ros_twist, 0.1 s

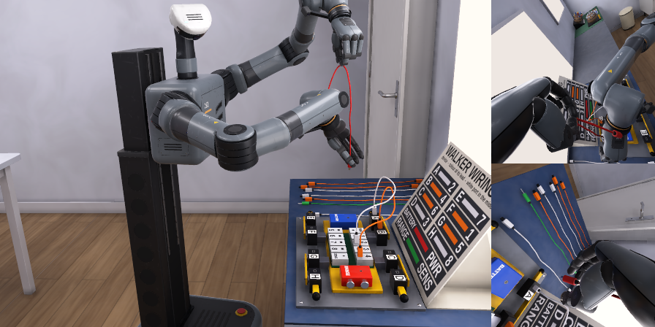R 558 -20 204, 59 -18 -79, 0 97 -23, 31, tips 17 23 124, 26 71 125, 6 71 125, -15 71 121. L 531 -18 485, 0 -1 -100, -53 85 -1, 0, tips 17 -39 108, 24 -50 109, 6 -45 63, -14 -42 56. Base. Camera 609 -1358 623, -26 92 -30, 97 26 -5

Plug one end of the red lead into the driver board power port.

right_twist: {linear: {x: 0.000, y: 0.000, z: 0.000}, angular: {x: 0.00, y: 0.00, z: 0.00}}
right_gripper: {position: 0.032}
right_thumb: {thumb_x: 0.000, thumb_y: 0.000, thumb_z: 0.000}
right_index: {index_x: 0.000, index_y: 0.000, index_z: 0.000}
right_middle: {middle_x: 0.000, middle_y: 0.000, middle_z: 0.000}
right_ring: {ring_x: 0.000, ring_y: 0.000, ring_z: 0.000}
left_twist: {linear: {x: 0.000, y: 0.000, z: 0.000}, angular: {x: 0.00, y: 0.00, z: 0.00}}
left_gripper: {position: 0.000}
left_thumb: {thumb_x: 0.000, thumb_y: 0.000, thumb_z: 0.000}
left_index: {index_x: 0.000, index_y: 0.000, index_z: 0.000}
left_middle: {middle_x: 0.000, middle_y: 0.000, middle_z: 0.000}
left_ring: {ring_x: 0.000, ring_y: 0.000, ring_z: 0.000}
cmd_vel: {linear: {x: 0.000, y: 0.000}, angular: {z: 0.00}}
